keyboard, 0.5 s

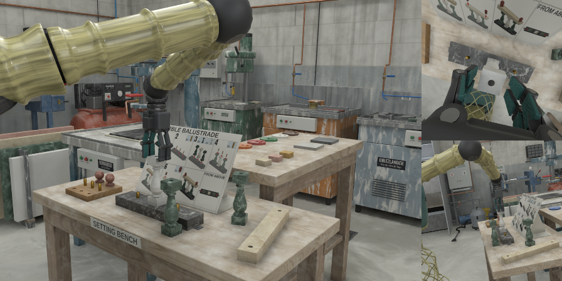R -181 298 1304, -1 100 -1, 78 1 -63, 66. Base. Camera 1271, 0 19 98, 100 -1 0

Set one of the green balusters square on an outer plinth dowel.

> d26 r50 s62 e1 z3
